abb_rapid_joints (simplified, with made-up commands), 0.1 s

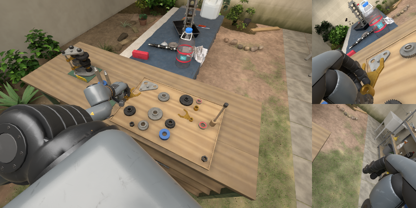R joints 5 135 -29 134 70 -17 62, 486 -380 331, 0 0 -100, 100 0 0, 96, tips 17 -13 122, 29 106 123, 6 107 125, -18 107 121. L joints -57 42 12 134 6 -38 54, 322 474 165, 17 5 -98, -88 -45 -18, 14, tips 16 -32 122, 25 -65 124, 6 -61 123, -13 -42 56. Torso joints 815. Base. Head 43 54. Camera 104 50 720, 43 40 -81, 68 -73 0
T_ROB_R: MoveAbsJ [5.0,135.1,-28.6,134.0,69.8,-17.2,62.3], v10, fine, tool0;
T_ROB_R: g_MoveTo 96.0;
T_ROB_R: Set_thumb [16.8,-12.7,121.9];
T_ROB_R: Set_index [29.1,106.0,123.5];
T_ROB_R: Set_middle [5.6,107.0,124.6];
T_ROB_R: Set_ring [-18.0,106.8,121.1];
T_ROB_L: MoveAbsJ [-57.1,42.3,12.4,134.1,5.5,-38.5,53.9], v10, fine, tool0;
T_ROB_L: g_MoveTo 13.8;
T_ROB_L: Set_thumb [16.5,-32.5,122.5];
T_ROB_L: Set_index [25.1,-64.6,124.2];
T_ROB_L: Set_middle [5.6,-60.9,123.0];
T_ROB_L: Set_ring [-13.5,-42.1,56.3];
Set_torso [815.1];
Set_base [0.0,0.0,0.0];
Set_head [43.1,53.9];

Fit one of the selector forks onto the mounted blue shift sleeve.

T_ROB_R: MoveAbsJ [5.1,135.1,-28.7,134.0,69.7,-17.2,62.4], v10, fine, tool0;
T_ROB_L: MoveAbsJ [-60.9,40.8,17.3,129.9,8.9,-32.2,52.5], v400, fine, tool0;
T_ROB_L: g_MoveTo 0.0;
T_ROB_L: Set_thumb [19.4,-52.1,114.8];
T_ROB_L: Set_index [24.2,-51.2,119.9];
T_ROB_L: Set_middle [5.6,-52.2,119.4];
T_ROB_L: Set_ring [-13.3,-41.7,57.0];
